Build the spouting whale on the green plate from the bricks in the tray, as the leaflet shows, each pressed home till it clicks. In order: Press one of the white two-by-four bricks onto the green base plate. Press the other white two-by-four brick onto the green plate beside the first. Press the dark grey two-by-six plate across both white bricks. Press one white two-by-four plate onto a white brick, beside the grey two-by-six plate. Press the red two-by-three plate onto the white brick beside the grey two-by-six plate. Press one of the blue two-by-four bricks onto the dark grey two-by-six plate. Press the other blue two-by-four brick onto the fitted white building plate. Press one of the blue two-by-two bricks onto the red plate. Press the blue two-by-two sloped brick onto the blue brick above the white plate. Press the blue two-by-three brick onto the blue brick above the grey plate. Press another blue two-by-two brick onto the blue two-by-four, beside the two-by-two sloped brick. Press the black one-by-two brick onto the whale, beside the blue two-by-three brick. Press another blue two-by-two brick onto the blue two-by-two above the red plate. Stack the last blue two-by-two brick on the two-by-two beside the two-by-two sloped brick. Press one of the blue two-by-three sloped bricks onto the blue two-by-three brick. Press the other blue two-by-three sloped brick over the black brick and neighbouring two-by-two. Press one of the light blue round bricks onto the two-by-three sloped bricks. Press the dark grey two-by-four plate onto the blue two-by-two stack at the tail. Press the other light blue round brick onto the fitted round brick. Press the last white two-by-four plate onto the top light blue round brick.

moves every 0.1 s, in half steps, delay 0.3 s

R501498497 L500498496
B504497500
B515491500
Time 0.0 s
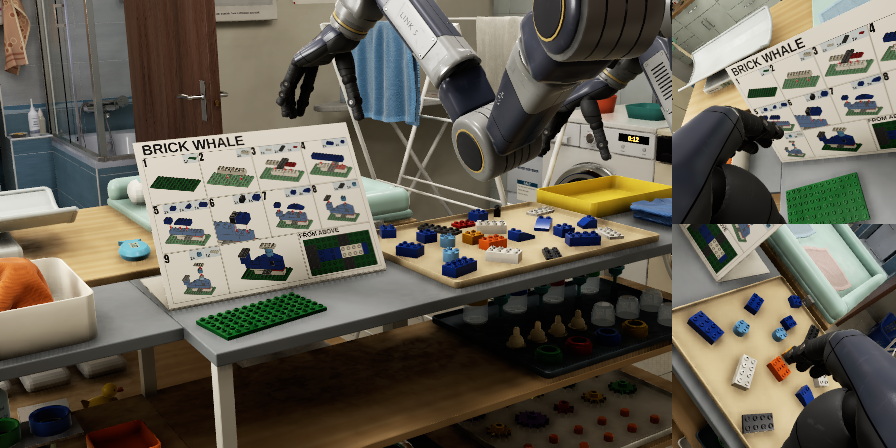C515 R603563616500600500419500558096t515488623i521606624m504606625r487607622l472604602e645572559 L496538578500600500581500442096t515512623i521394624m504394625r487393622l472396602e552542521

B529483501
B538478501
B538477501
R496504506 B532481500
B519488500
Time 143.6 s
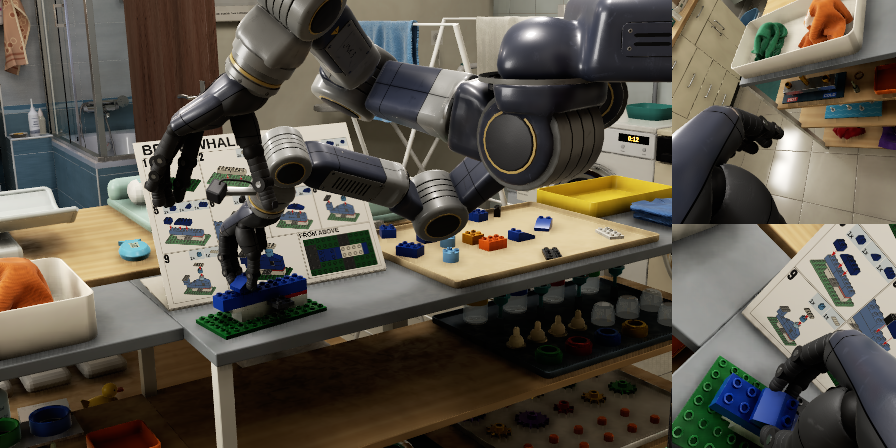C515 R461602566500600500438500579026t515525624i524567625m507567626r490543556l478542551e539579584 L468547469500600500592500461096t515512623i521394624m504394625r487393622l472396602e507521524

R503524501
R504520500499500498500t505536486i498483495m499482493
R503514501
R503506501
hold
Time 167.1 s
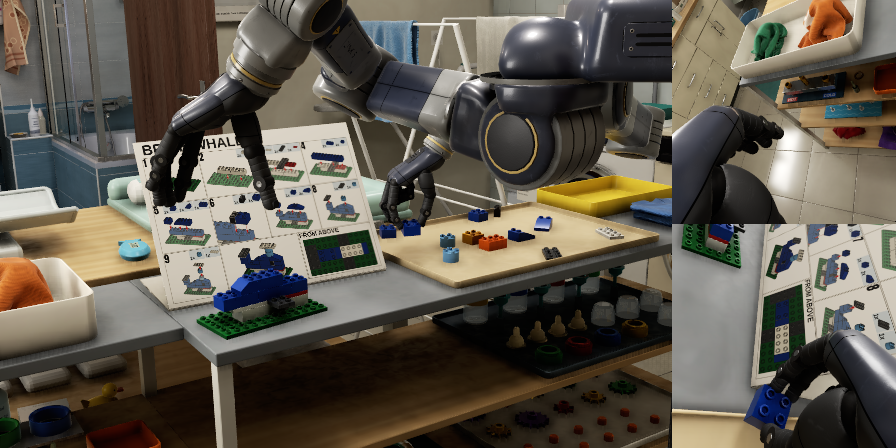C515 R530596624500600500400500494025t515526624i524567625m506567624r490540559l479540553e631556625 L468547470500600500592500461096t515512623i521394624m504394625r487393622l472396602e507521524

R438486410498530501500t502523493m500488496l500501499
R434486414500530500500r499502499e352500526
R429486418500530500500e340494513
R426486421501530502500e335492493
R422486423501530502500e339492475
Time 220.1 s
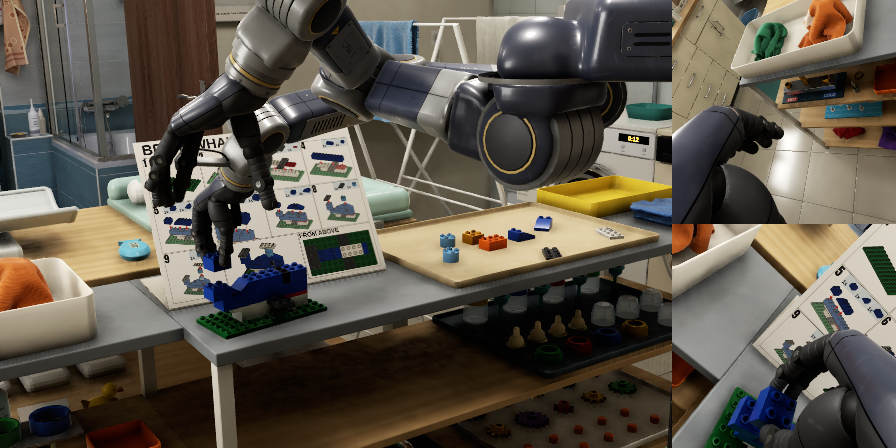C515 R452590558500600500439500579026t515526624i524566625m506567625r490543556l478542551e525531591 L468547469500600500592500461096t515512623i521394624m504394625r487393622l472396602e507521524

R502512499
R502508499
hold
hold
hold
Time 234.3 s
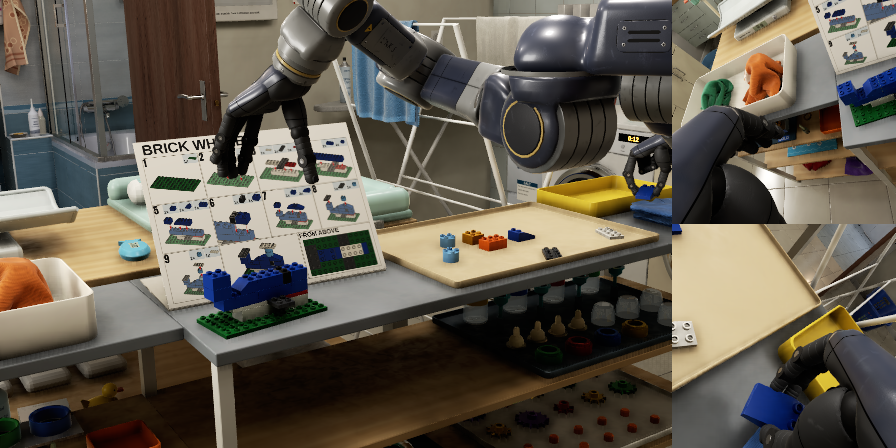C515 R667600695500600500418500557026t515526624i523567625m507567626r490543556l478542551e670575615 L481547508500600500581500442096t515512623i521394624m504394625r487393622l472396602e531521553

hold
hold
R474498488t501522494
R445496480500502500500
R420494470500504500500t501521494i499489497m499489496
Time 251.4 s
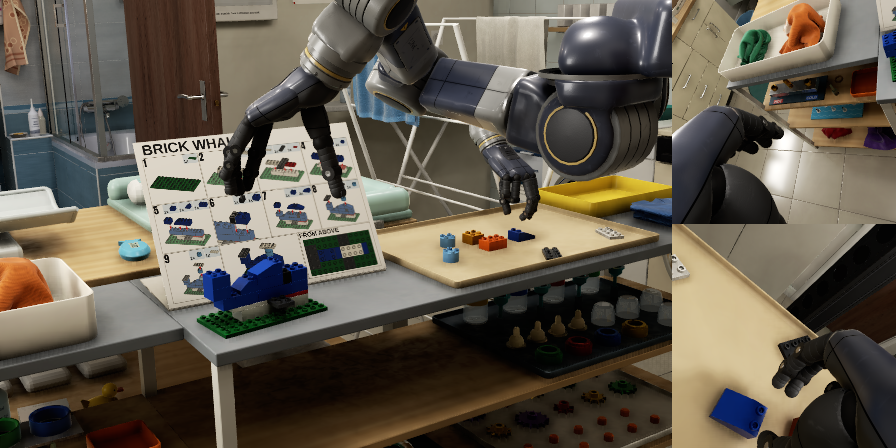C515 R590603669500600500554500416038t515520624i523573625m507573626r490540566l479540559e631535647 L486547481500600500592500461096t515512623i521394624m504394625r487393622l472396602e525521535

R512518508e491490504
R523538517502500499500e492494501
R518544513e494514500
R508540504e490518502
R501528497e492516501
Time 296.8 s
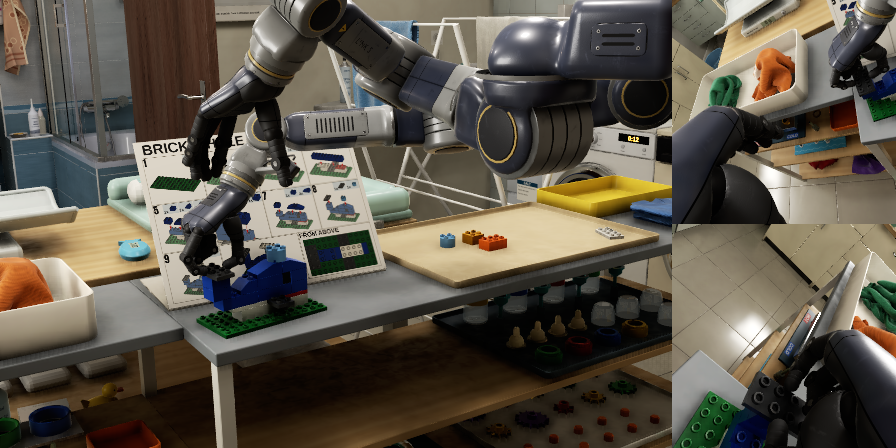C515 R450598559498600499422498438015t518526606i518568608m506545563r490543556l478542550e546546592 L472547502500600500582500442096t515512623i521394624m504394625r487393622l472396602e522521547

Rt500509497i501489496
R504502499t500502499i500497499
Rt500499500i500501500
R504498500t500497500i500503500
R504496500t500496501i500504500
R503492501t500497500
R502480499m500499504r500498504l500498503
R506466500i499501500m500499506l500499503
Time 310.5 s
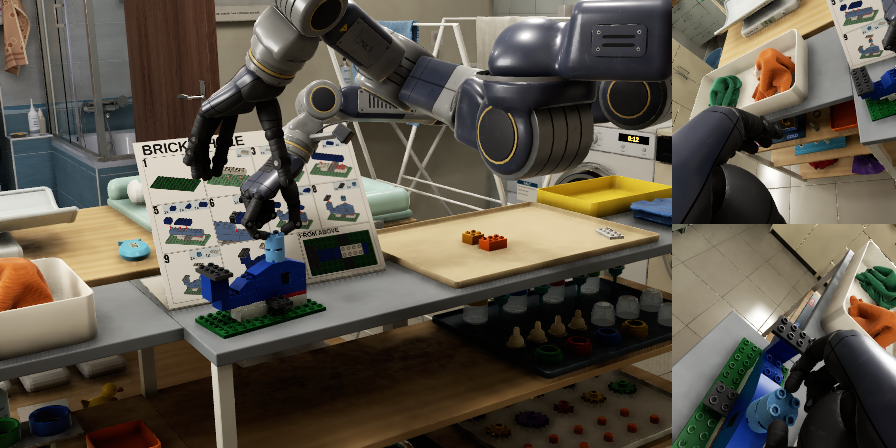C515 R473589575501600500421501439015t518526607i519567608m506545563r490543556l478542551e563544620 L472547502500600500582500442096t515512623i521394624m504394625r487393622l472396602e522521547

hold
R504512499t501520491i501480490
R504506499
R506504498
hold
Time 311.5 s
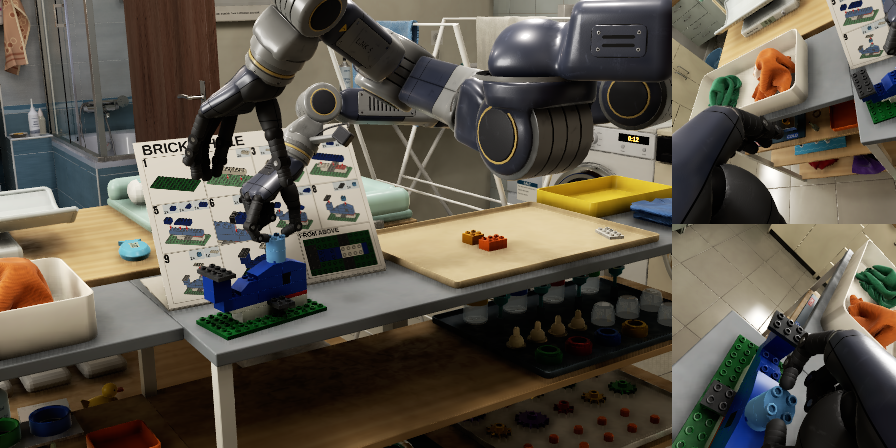C515 R473590575501600500421501439015t519525607i523567608m506545563r490543556l478542551e564545620 L472547502500600500582500442096t515512623i521394624m504394625r487393622l472396602e522521547

R502500499t500499500i501500500
R501498502t501497500i501502500
R503496501t500496501i501504500
R504492499t500497500
R502480499t499499499i498503500m500499504r500499502l500499501
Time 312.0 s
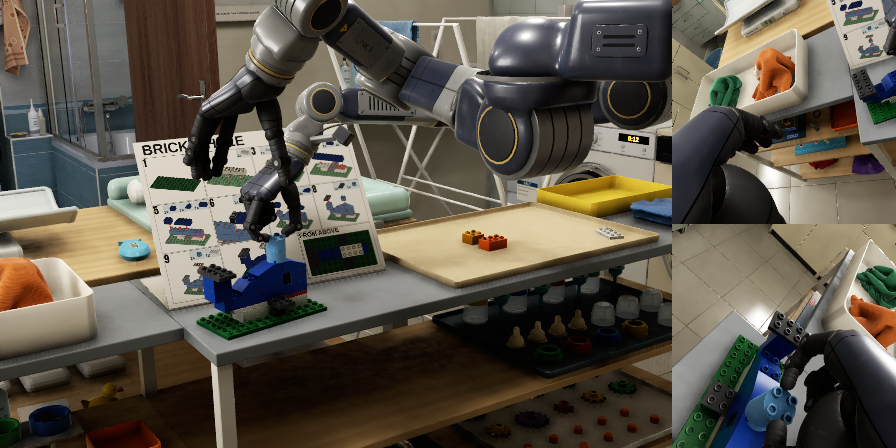C515 R473590575501600500421501438016t519525607i523567608m506545563r490543556l478542551e563544620 L472547502500600500582500442096t515512623i521394624m504394625r487393622l472396602e522521547

R505470502i497502500m500500506r500500504l501498505e501478504
R532462518498502501500i497501500m500500506r500499504l500499503
R563462538500504500500t499500500i497500500m500500506r500497504l501498505
R586476553500506500500i497500500m500499505r500497504l501499504
R594490557500506500500m500499504r500499504l501499504e586504558
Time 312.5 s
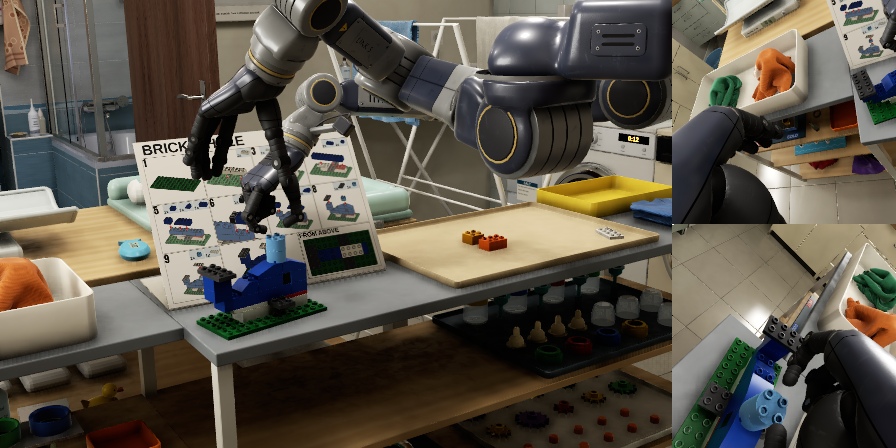C515 R475584577501600500421501439021t518522606i520572608m506544568r490542560l478540554e566541622 L472547502500600500582500442096t515512623i521394624m504394625r487393622l472396602e522521547

R596504558499508498500r500501503e592508551
R594512557499508498500i499500500m500500501r500500502e597514543
R594516557499506498500r500500502l500500501e600522533
R594516557499506498500r500500501e601524524
R594516557499508498500e607520518
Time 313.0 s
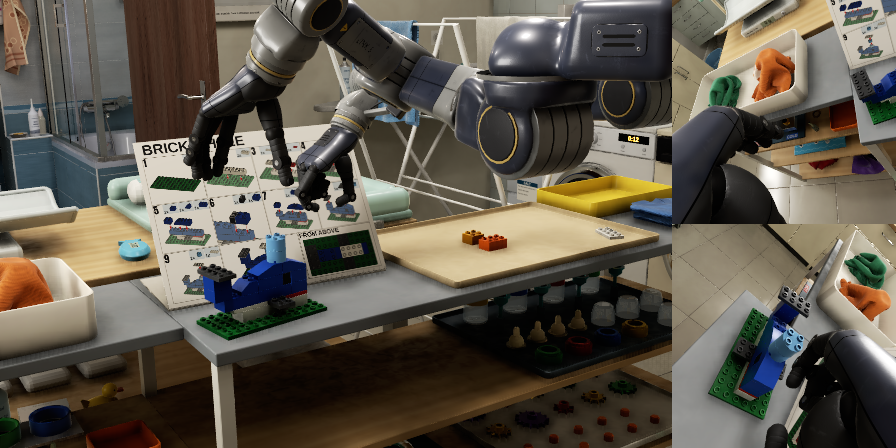C515 R502582594501600500417501445020t517522606i517571608m506543574r490540565l479539559e590542637 L472547502500600500582500442096t515512623i521394624m504394625r487393622l472396602e522521547

R594516557502508499500e603516508
R594516557502508499500e606522499
R594514557499506498500e601520490
R593514555499506498500e600520482
R593516555502508499500e599518474
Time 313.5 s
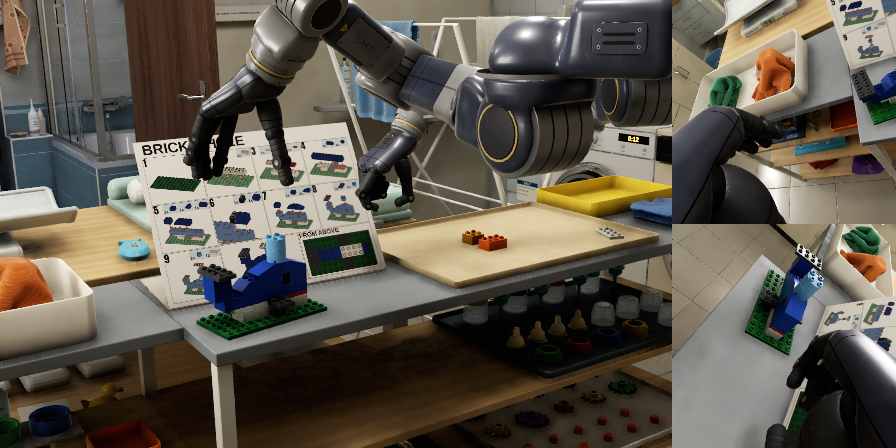C515 R525587608501600501413501451020t517522606i517571608m506543574r490540566l478539560e620548640 L472547502500600500582500442096t515512623i521394624m504394625r487393622l472396602e522521547

R594516557501508497500e594518467
R594514557499508498500e590514460
R591514555499506498500e582514456
R591516555502506499500e574514453
R594516557502508499500e566514449
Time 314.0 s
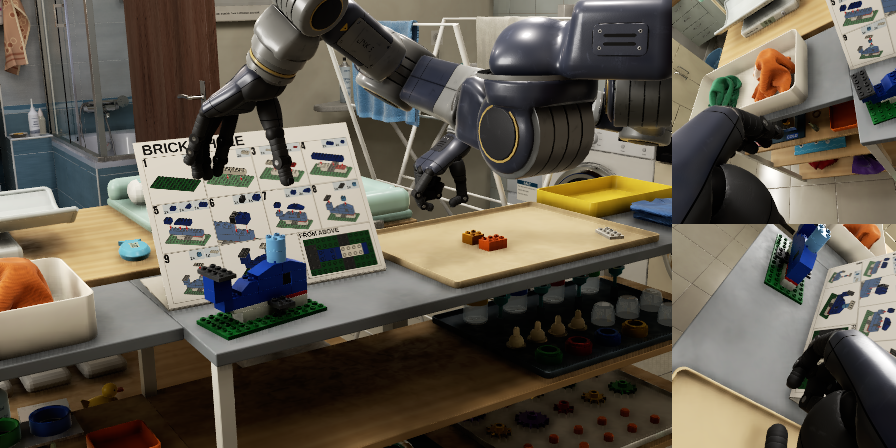C515 R551591624501600500410501457020t517522606i517571608m506543574r490540566l478539560e648554632 L472547502500600500582500442096t515512623i521394624m504394625r487393622l472396602e522521547

R594514557499508498500e559506452
R592514557499508498500
R591514555501508497500
R593514555502508499500e535502461
R593514555500506500500e529498468
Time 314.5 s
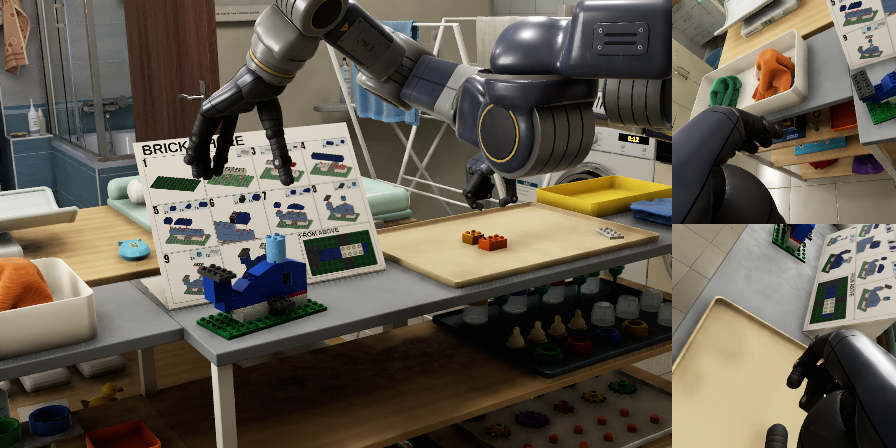C515 R576595640501600500407501463020t517522606i517571608m506543574r490540566l478539560e666557618 L472547502500600500582500442096t515512623i521394624m504394625r487393622l472396602e522521547

R593514555499506498500e522498474
R591514555501508497500e516496481
R592514557502508499500e513494484
R594514557502508499500e508494493
R593514555501508497500e504492499
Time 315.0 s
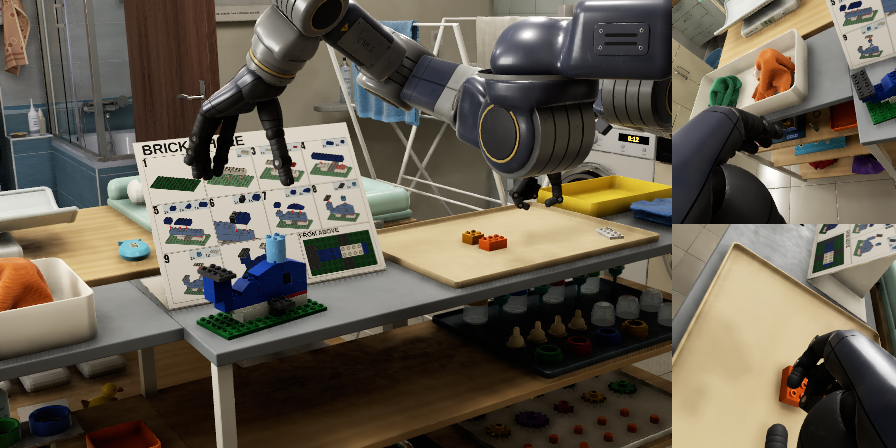C515 R602600655502600500405502470020t517522606i517571608m506543574r490540566l478539560e673558609 L472547502500600500582500442096t515512623i521394624m504394625r487393622l472396602e522521547

R591514555501508497500e498490507
R589514554500508500500e495488515
R585514551500506500500e492486518
R574516543501506497500
R555516533
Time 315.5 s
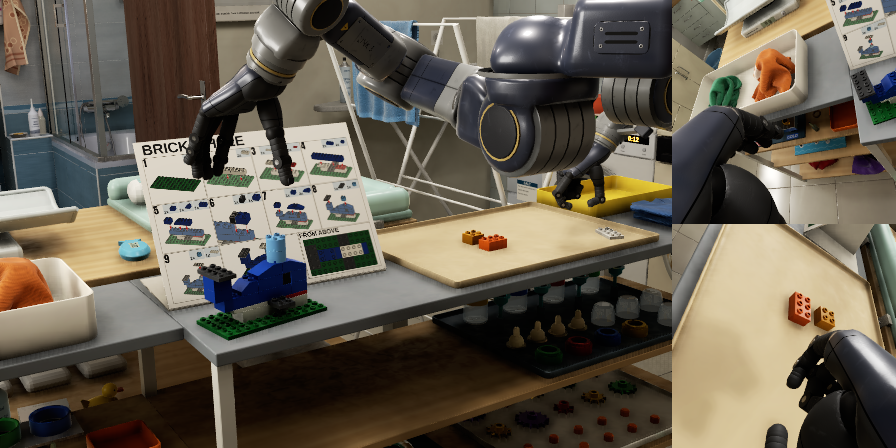C515 R627604671502600500403502477020t517522606i517571608m506543574r490540566l478539560e674555609 L472547502500600500582500442096t515512623i521394624m504394625r487393622l472396602e522521547

R530510517502502499500
R510502503
hold
hold
hold
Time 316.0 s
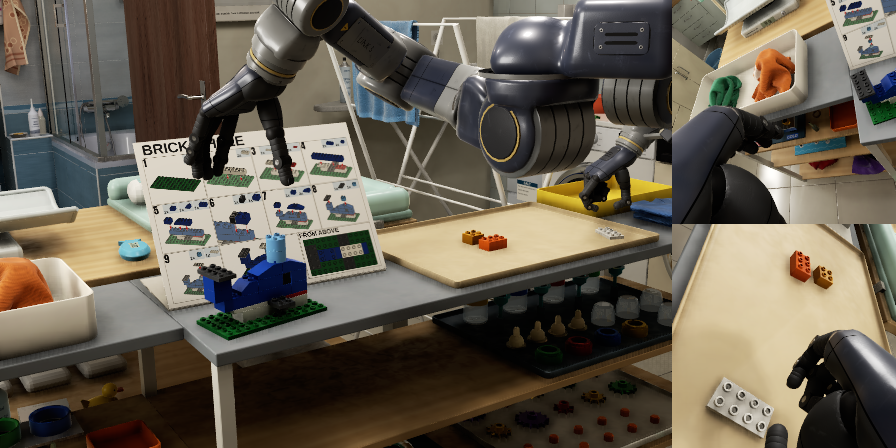C515 R639608679502600500402502480020t517522606i517571608m506543574r490540566l478539560e672554612 L472547502500600500582500442096t515512623i521394624m504394625r487393622l472396602e522521547

hold
hold
R499498496
hold
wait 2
R504520482
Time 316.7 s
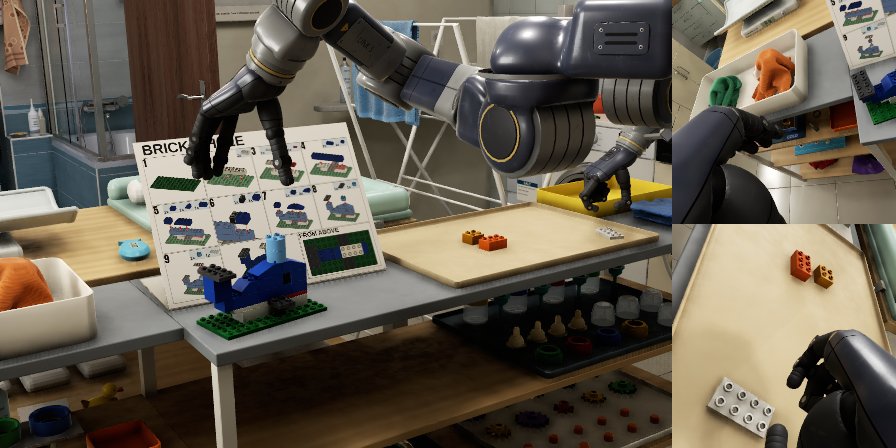C515 R639608678502600500402502480020t517522606i517571608m506543574r490540566l478539560e672554612 L472547502500600500582500442096t515512623i521394624m504394625r487393622l472396602e522521547

R505542468
R503548473
R502540489e497514497
R501528497
R499514498
R499504496
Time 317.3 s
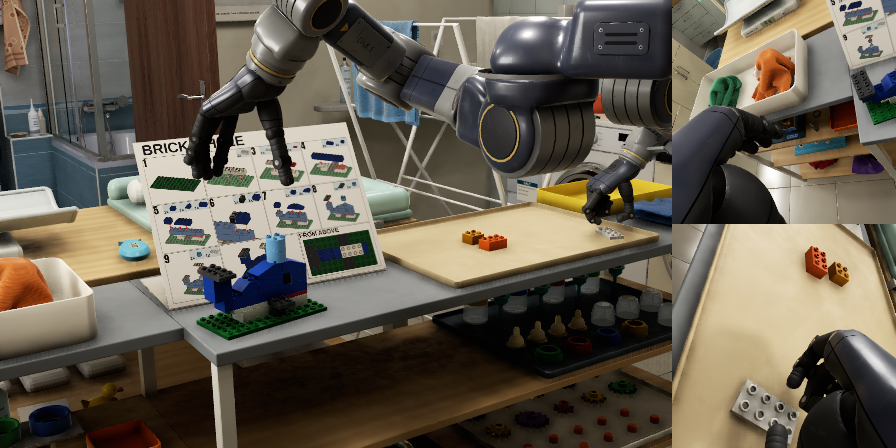C515 R640617674502600500402502480020t517522606i517571608m506543574r490540566l478539560e673559608 L472547502500600500582500442096t515512623i521394624m504394625r487393622l472396602e522521547

hold
R501498497
hold
Rt500504500i501496500
Rt500505500i501495500
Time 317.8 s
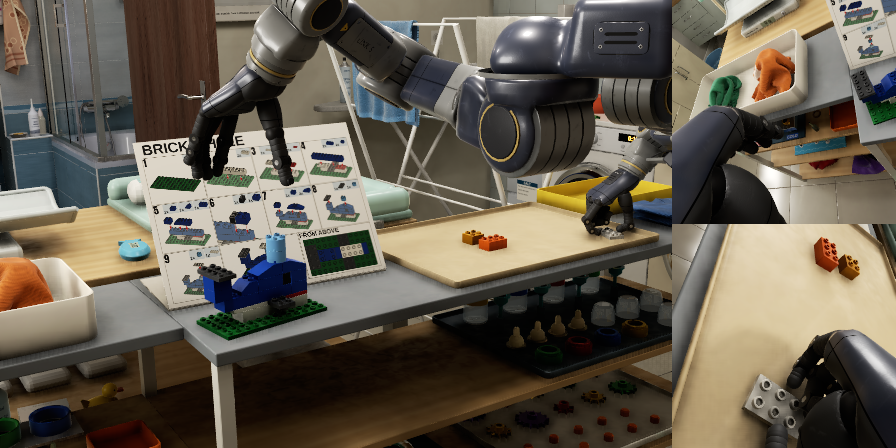C515 R640619674502600500402502480020t517522606i517571608m506543574r490540566l478539560e673560608 L472547502500600500582500442096t515512623i521394624m504394625r487393622l472396602e522521547

Ri500495500
Ri500495500
Rt500500499i500497499
Rt500506497i501493496m500500498r500500498l501500498
Rt501511495i502489494m500500497r500500497
Rt501512496m500500497l501500497
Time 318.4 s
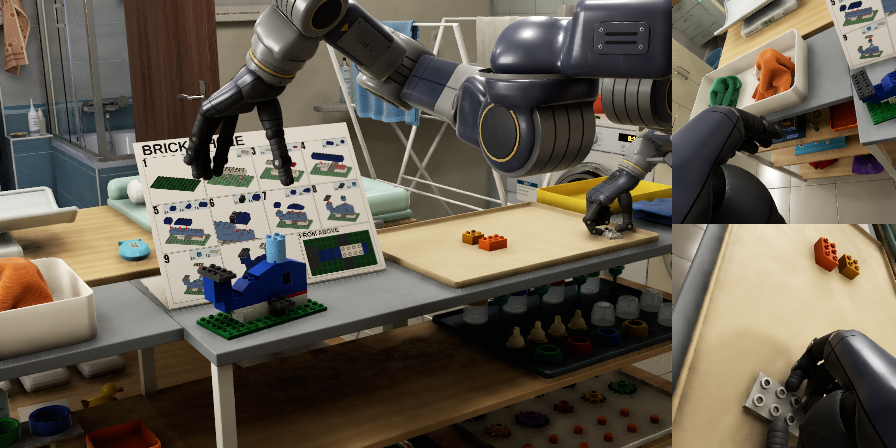C515 R640619674502600500402502480015t517525607i517567608m506543574r490540566l478539560e673560608 L472547502500600500582500442096t515512623i521394624m504394625r487393622l472396602e522521547

Rt501513495i502487494m500500497r500500497l501500497
Rm500500497r500500497
Rm500500497l500500498
Rm500500497r500500497l500500498
hold
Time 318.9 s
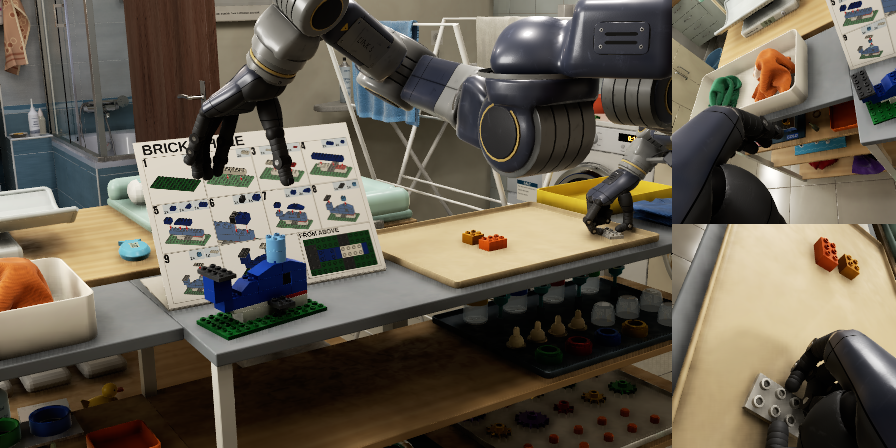C515 R640619674502600500402502480015t517525607i517567608m506543569r490540562l479539556e673560608 L472547502500600500582500442096t515512623i521394624m504394625r487393622l472396602e522521547

Rm500500497r500501497l500501498
R501494497
R501486497
R499462498m500501498r500501498l500501498
R499442498
R500444496
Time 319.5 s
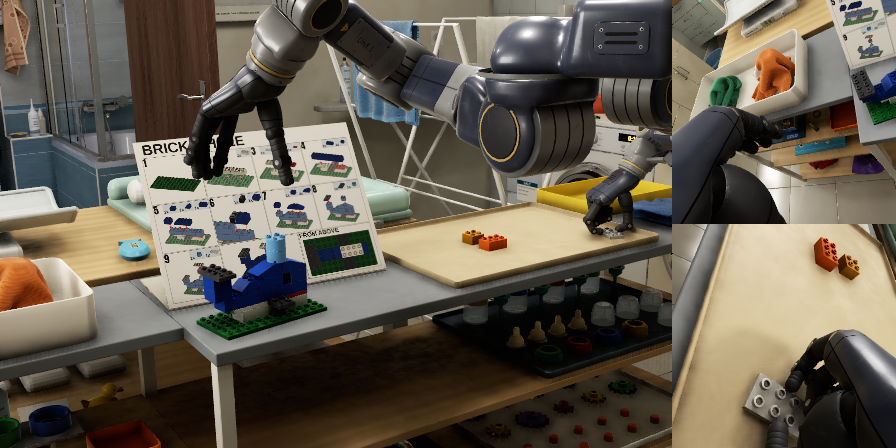C515 R640618674502600500402502480015t517525607i517567608m506543565r490541558l479540553e673559608 L472547502500600500582500442096t515512623i521394624m504394625r487393622l472396602e522521547

R500460496m500501499r499502499l500501499e508478504
R501480497
hold
hold
B500500501
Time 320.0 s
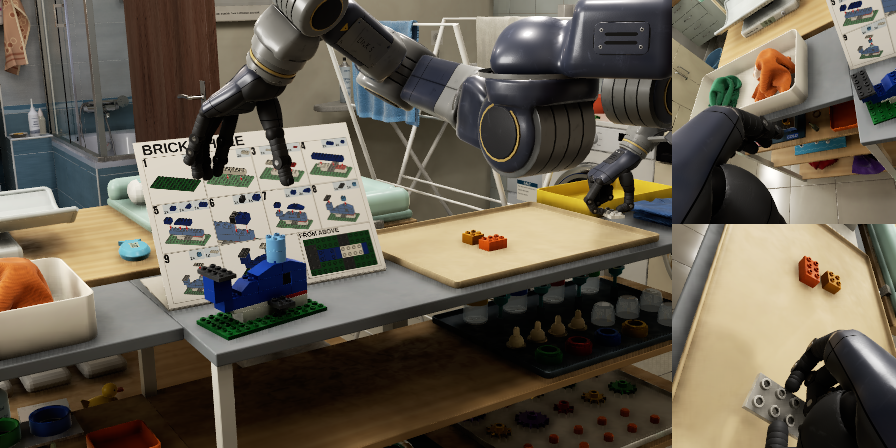C515 R640607674502600500402502480016t517525607i517567608m506545563r490542556l478541551e675554608 L472547502500600500582500442096t515512623i521394624m504394625r487393622l472396602e522521547

B500500511
B500500528
B500500545
B500500554
B500500553
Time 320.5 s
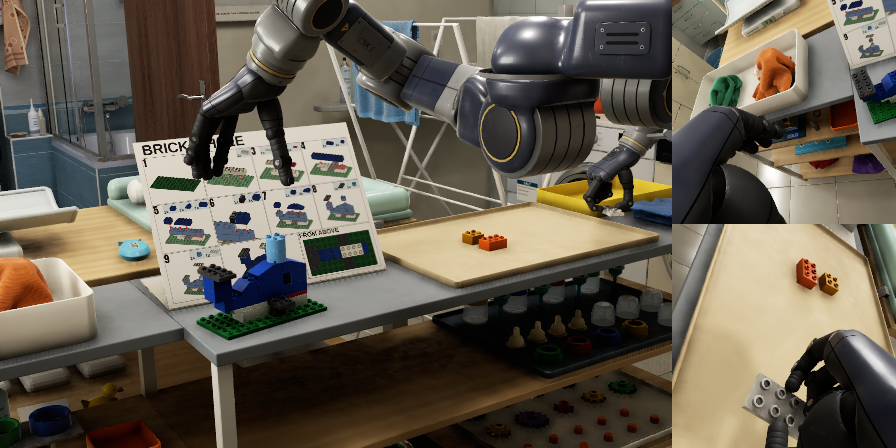C515 R636607675502600500402502478016t517525607i517567608m506545563r490543556l478542550e671555611 L473547500500600500583500444096t515512623i521394624m504394625r487393622l472396602e520521544

B500500543
B500500526
hold
R504498499500500500500
hold
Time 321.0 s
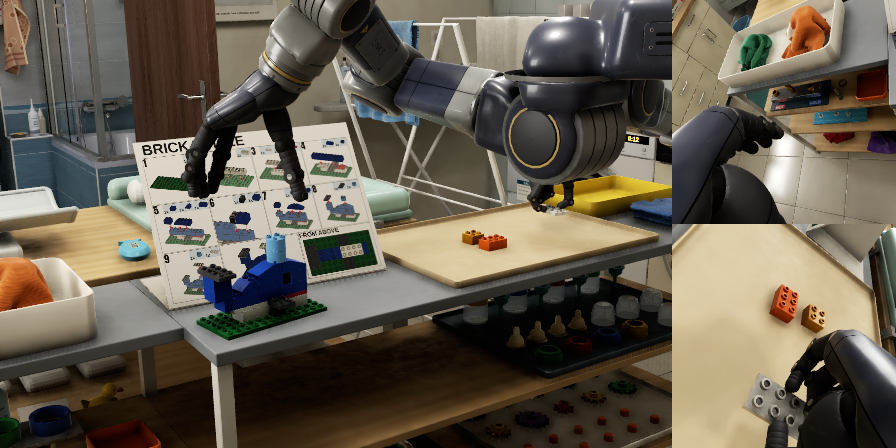C515 R606607678502600501408502461016t517525607i517567608m506545563r490543556l478542550e654554621 L477547477500600500592500460096t515512623i521394624m504394625r487393622l472396602e516521530

hold
R499498496
hold
hold
hold
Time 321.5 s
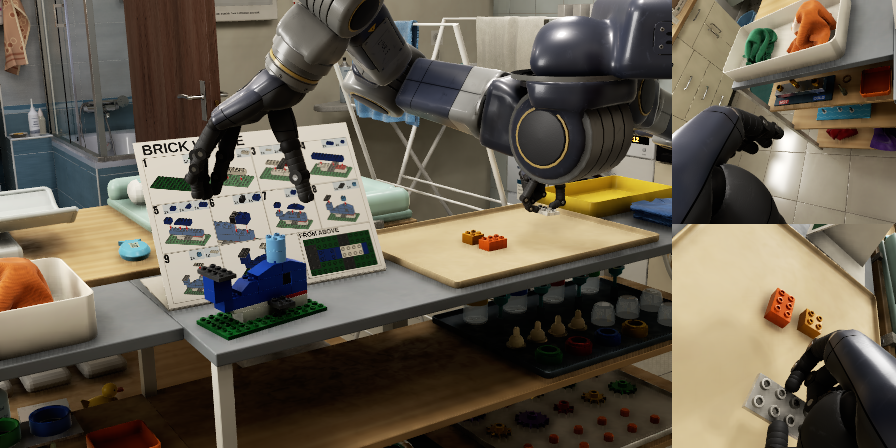C515 R606607679502600501408502461016t517525607i517567608m506545563r490543556l478542550e654554621 L477547476500600500592500460096t515512623i521394624m504394625r487393622l472396602e516521530

R477494479500504500500e493544486
R450486457500510500500e479588474
R433482442500518500500e470602464
R425478436500522500500e465588464
R419478432500524500500e469568469
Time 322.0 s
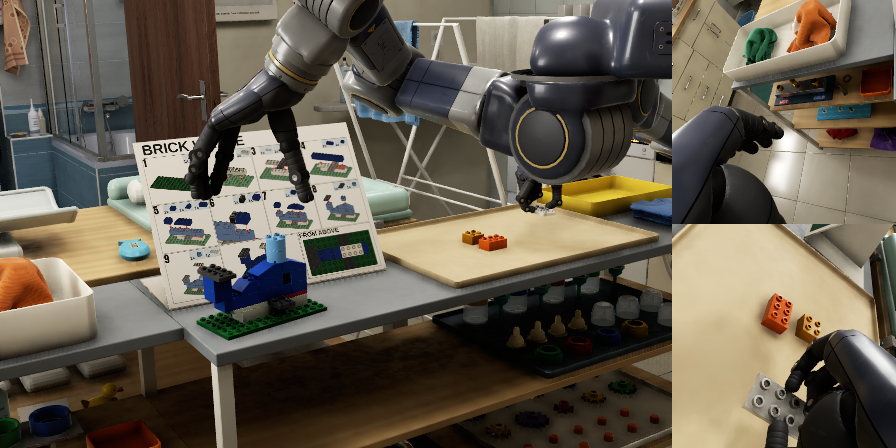C515 R601606674502600501407502464016t517525607i517567608m506545563r490543556l478542550e652564618 L477547476500600500592500460096t515512623i521394624m504394625r487393622l472396602e516521530

R416478431500524500500e476550475
R416478431500524500500e468548478
R416478429498524501500e460546483
R416480429498524501500
R416478429500524500500
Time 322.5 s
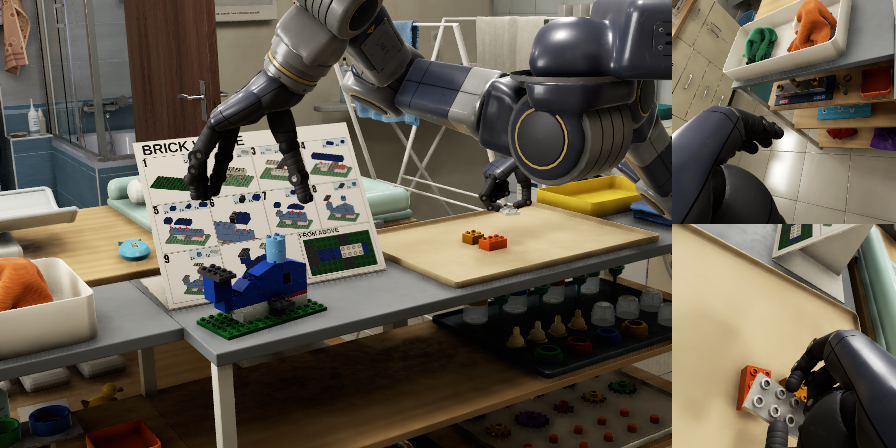C515 R576600655503600501401503487016t517525607i517567608m506545563r490543556l478542550e644582610 L477547476500600500592500460096t515512623i521394624m504394625r487393622l472396602e516521530

R416478429500524500500
R416478431499526503500
R416478431499526503500
R416478429500524500500
R416480429500524500500e449478551
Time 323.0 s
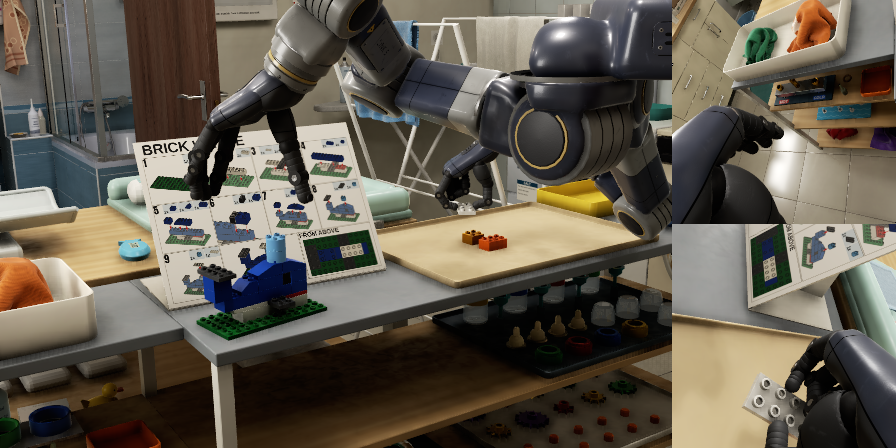C515 R553594637502600500401502511016t517525607i517567608m506545563r490543556l478542550e634589610 L477547476500600500592500460096t515512623i521394624m504394625r487393622l472396602e516521530

R416480431500524500500e440470557
R416478431500524500500e417472552
R416478431499526503500i502487495e397472545
R416478431499526503500
R416478429500524500500
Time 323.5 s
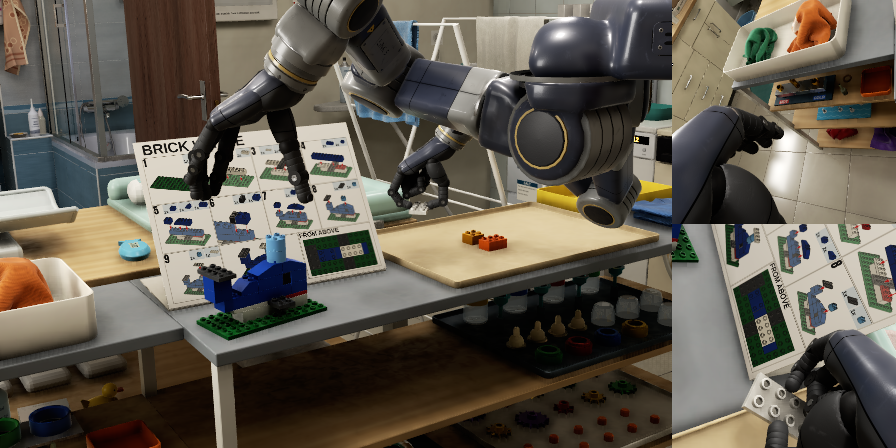C515 R529589618503600499405503533016t517525607i517567608m506545563r490543556l478542550e617584623 L477547476500600500592500460096t515512623i521394624m504394625r487393622l472396602e516521530

R416478429500524500500
R418480428501524502500
R418480428501524502500e375458479
R418478428500524500500e379454466
R416478429500524500500t500514494e384456454
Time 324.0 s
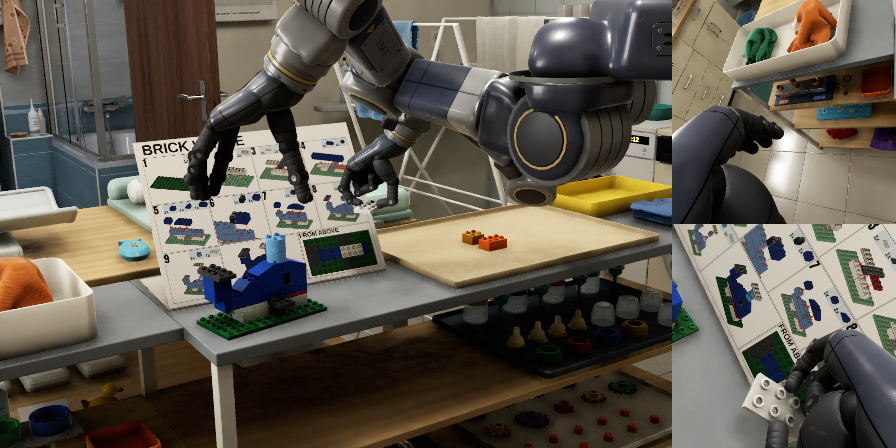C515 R508584602502600499414502552016t517525607i517567608m506545563r490543556l478542550e583575627 L477547476500600500592500460096t515512623i521394624m504394625r487393622l472396602e516521530

R416482431501524502500e395458443
R419494432501524502500e410466436
R424506434501522502500e425472430
R437516445499518503500e445482437
R453520460499514503500
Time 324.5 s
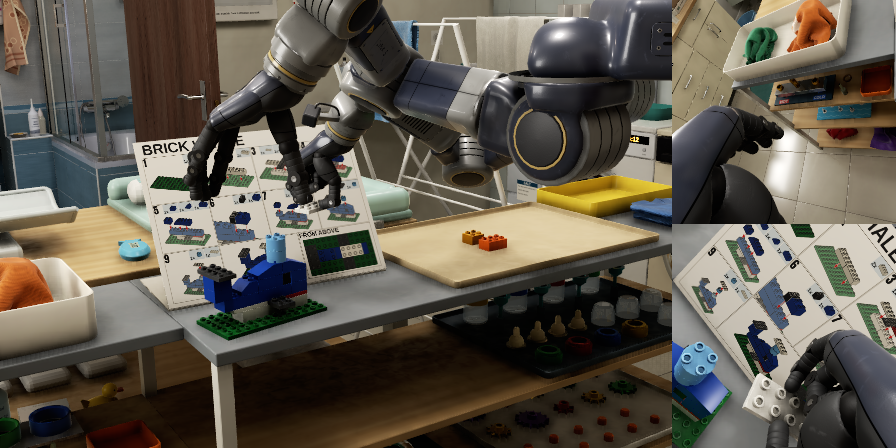C515 R485580584502600499429502570016t516525607i517567609m506545563r490543556l478542550e553563614 L477547476500600500592500460096t515512623i521394624m504394625r487393622l472396602e516521530

R477514479500508500500
R495504493
hold
hold
hold
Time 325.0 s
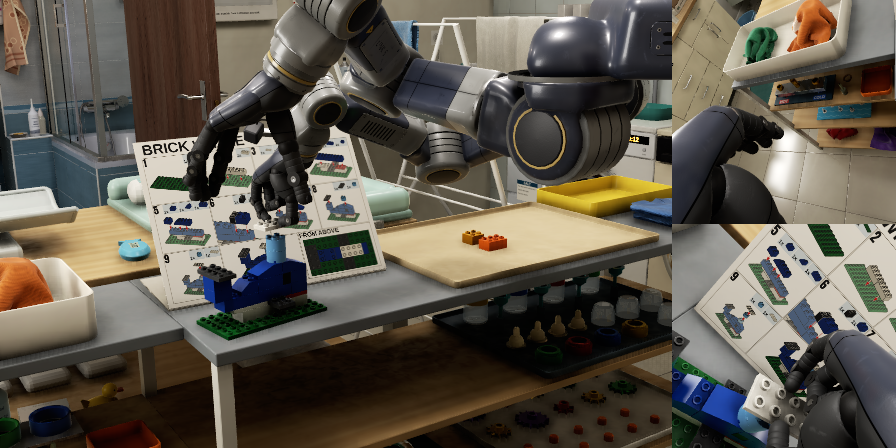C515 R474583574502600498437502577016t516525607i517567609m506545563r490543556l478542550e544560604 L477547476500600500592500460096t515512623i521394624m504394625r487393622l472396602e516521530

hold
hold
R504500500
hold
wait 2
R499502498501504502500
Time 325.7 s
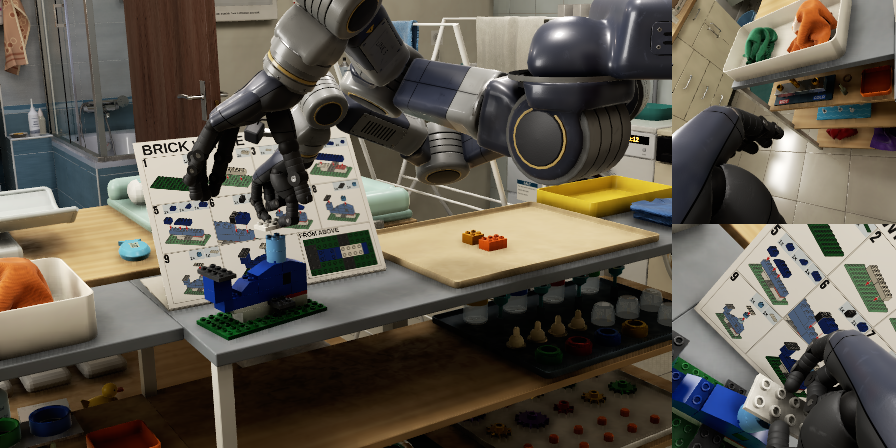C515 R474583575502600498437502577016t516525607i517567609m506545563r490543556l478542550e544561604 L477547476500600500592500460096t515512623i521394624m504394625r487393622l472396602e516521530

R497506497503506501500
R499510498
R502512499
R502512499
R502508499
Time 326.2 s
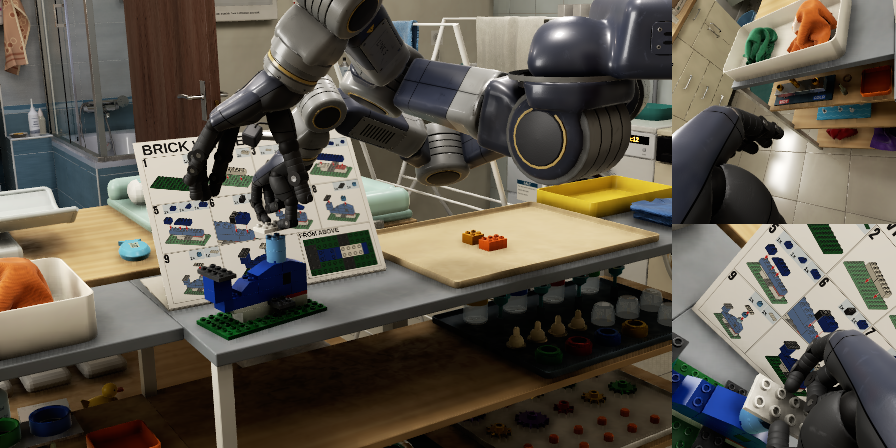C515 R473585575501600499439501579016t516525607i517567609m506545563r490543556l478542550e544561603 L477547476500600500592500460096t515512623i521394624m504394625r487393622l472396602e516521530

hold
hold
hold
R503498501t502518491i504482490
R503500503t502520491i504481490
Rt502521490i503480489
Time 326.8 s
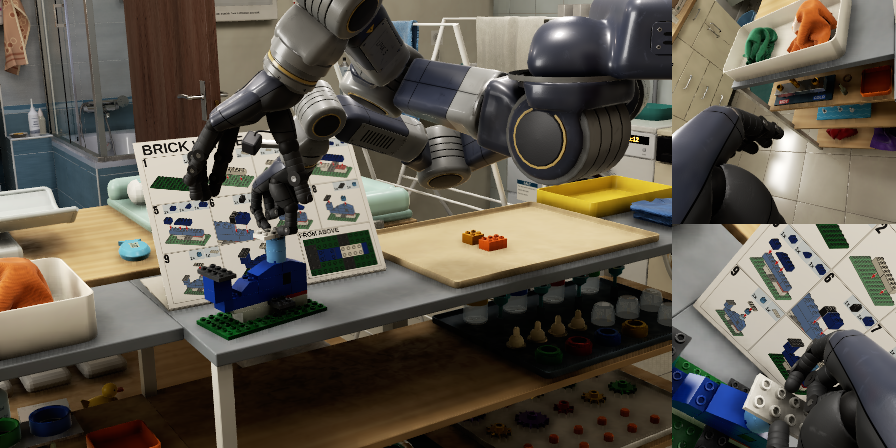C515 R473587574501600499439501579016t516525607i517567609m506545563r490543556l478542550e544562603 L477547476500600500592500460096t515512623i521394624m504394625r487393622l472396602e516521530

R503506501
R502516499
R502524499
R502524499
R502518499
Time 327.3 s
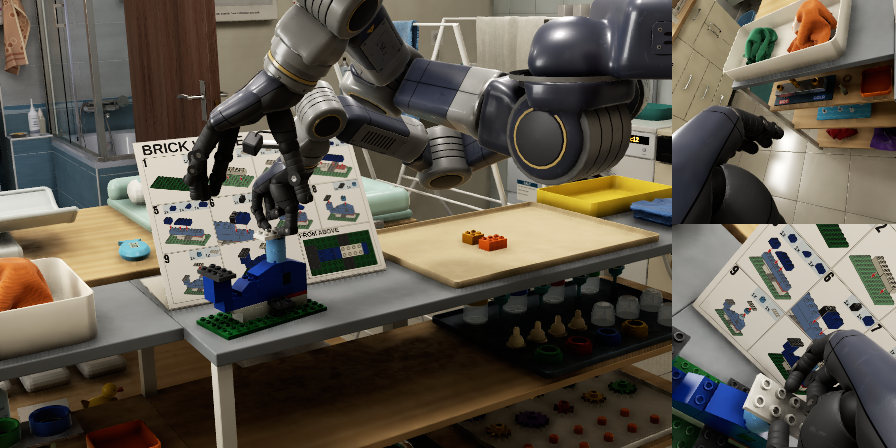C515 R474587575501600500439501579016t516526607i517567609m506545563r490543556l478542550e545563603 L477547476500600500592500460096t515512623i521394624m504394625r487393622l472396602e516521530

R500510500t502520491i504479489
R500504500
hold
R501504497
hold
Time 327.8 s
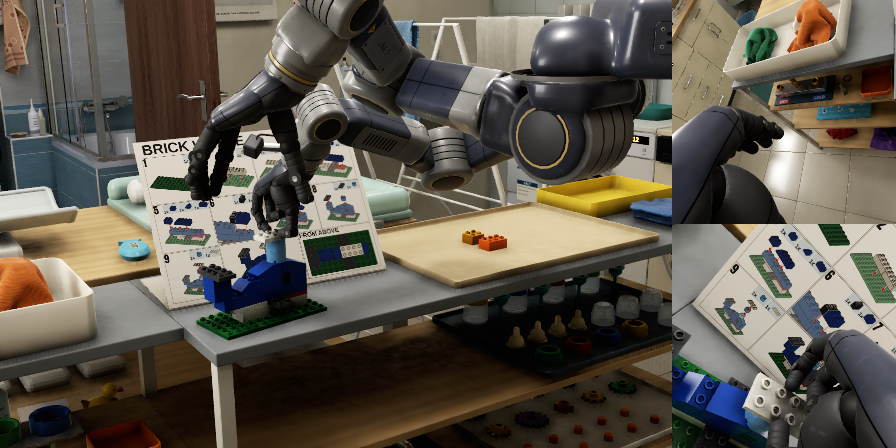C515 R474588575501600500439501579016t517525607i518567608m506545563r490543556l478542550e545563603 L477547476500600500592500460096t515512623i521394624m504394625r487393622l472396602e516521530

hold
R501502497t501511496i502489495
R501500497t499500500i500499500
R501500497500500500500t500498500i500501500
R504498499t499497500i499503500
R504496499t500495500i500505500
R502488499t499493500i499509500m500499503r500499502l500499501
R503458501m500499506r501497503l501498505
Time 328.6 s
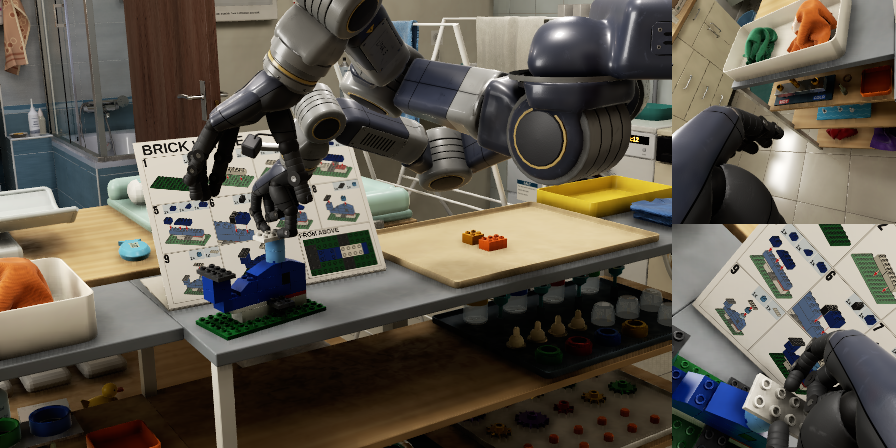C515 R473588575501600499439501579018t517524607i518568608m506545563r490543556l478542550e545563603 L477547476500600500592500460096t515512623i521394624m504394625r487393622l472396602e516521530

R508434504t500497500i499504500r500499505l500499504e488464507
R530442517m500500506r500499504l501499506e503474525
R555464533m500500506r500501505
R572474544m500499505r500499505l501499504e538490563
R577476546r500499504e545460581
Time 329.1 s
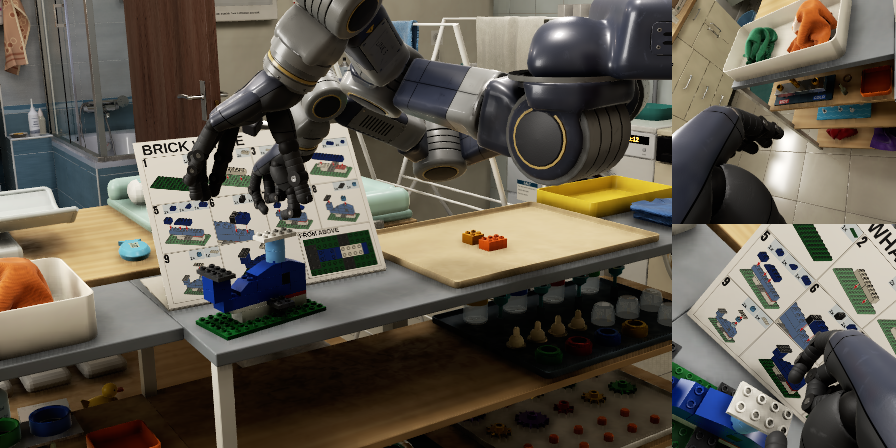C515 R476577576501600500439501579028t516517607i517577608m506544569r490541560l478540555e544558605 L477547476500600500592500460096t515512623i521394624m504394625r487393622l472396602e516521530

R575476547500500500500r500500502e551444584
R569480542r500500501e552450570
R559482533e548464555
R548486525e537472537
R528492513e520480518
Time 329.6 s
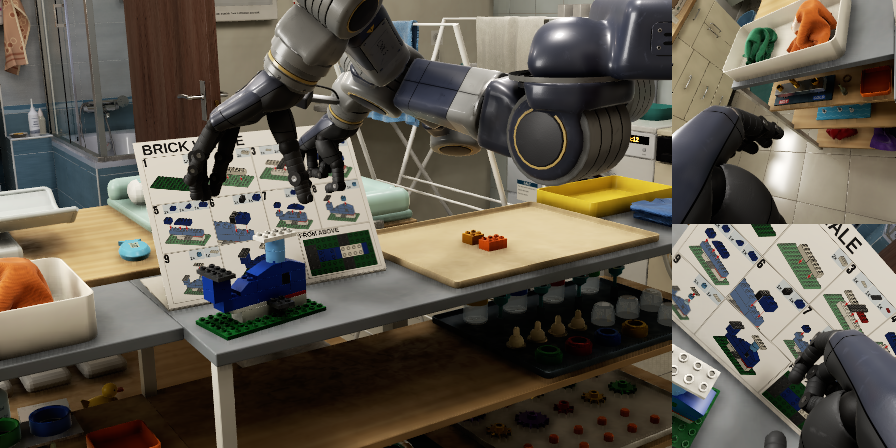C515 R497571589500600500439500579028t516517607i516577608m506543574r490540566l479539559e556549624 L477547476500600500592500460096t515512623i521394624m504394625r487393622l472396602e516521530

Re507494506
hold
hold
R502498499
hold
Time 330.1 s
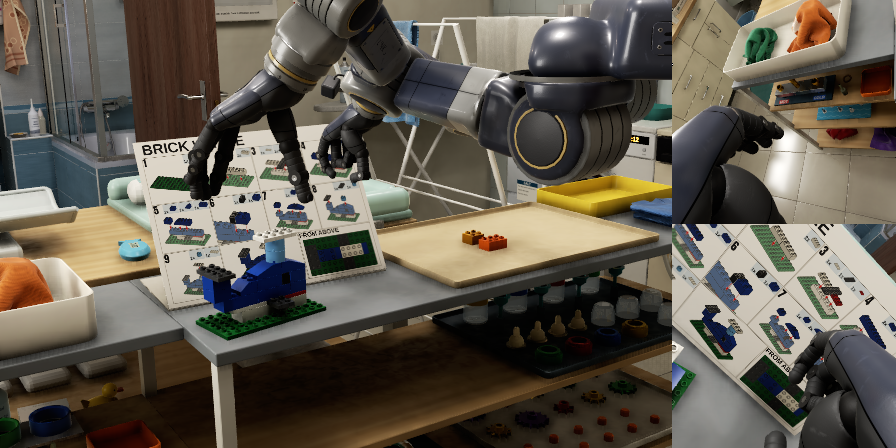C515 R501570592501600499439501579028t516517607i516577608m506543574r490540566l479539559e562545629 L477547476500600500592500460096t515512623i521394624m504394625r487393622l472396602e516521530

R502496499
hold
hold
hold
hold
hold
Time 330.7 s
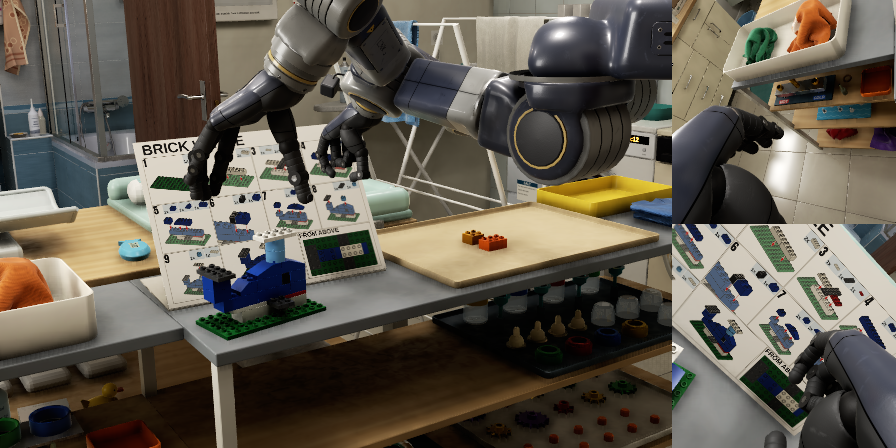C515 R501569592501600499439501579028t516517607i516577608m506543574r490540566l479539559e562545629 L477547476500600500592500460096t515512623i521394624m504394625r487393622l472396602e516521530

hold
hold
hold
hold
hold
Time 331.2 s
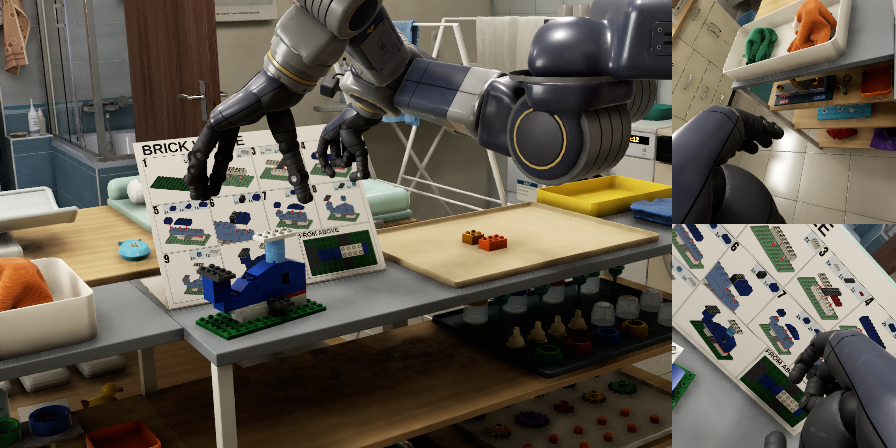C515 R501569592501600499439501579028t516517607i516577608m506543574r490540566l479539559e561545629 L477547476500600500592500460096t515512623i521394624m504394625r487393622l472396602e516521530

hold
hold
hold
hold
hold
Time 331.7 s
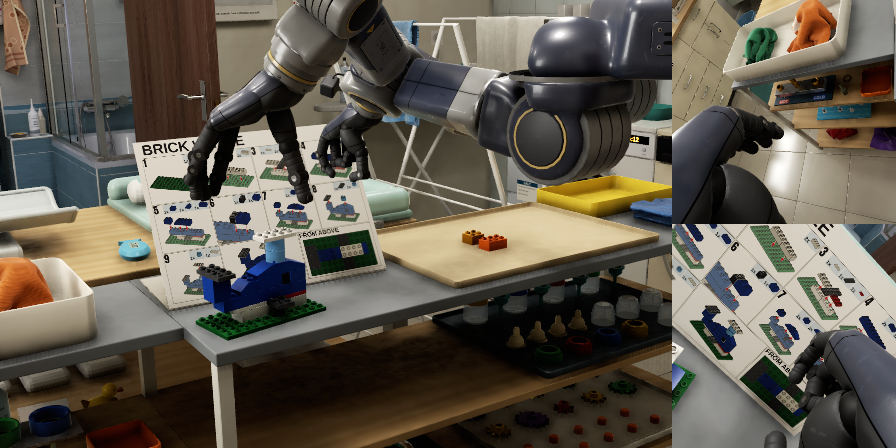C515 R501569592501600499439501579028t516517607i516577608m506543574r490540566l479539559e561545629 L477547476500600500592500460096t515512623i521394624m504394625r487393622l472396602e516521530

done
